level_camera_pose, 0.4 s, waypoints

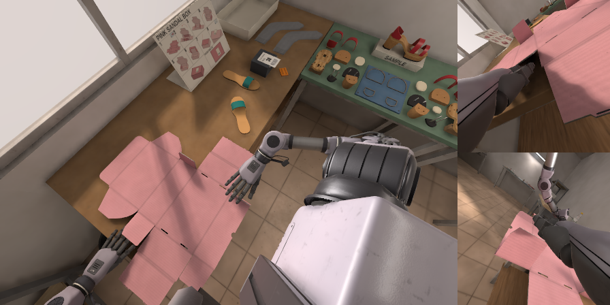R 76 699 125, -20 95 -24, -62 -31 -73, 29, tips 55 104 74, 30 143 97, 5 153 102, -20 144 98, -44 122 85. L -433 795 -141, 6 99 16, -38 17 -91, 29, tips 55 -104 74, 30 -143 97, 5 -154 102, -20 -145 97, -44 -122 85. Base. Camera 1590, 0 93 36, 100 0 0
R519675281480595476438469427029t500500500i500500500m500500500r500500500l500500500 L392699215506599516462517409029t500500500i500500500m500500500r500500500l500500500 B500500500

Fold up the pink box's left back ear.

R492664280484597481437475426029m500501500 L391699215507599516463517409029m500499498
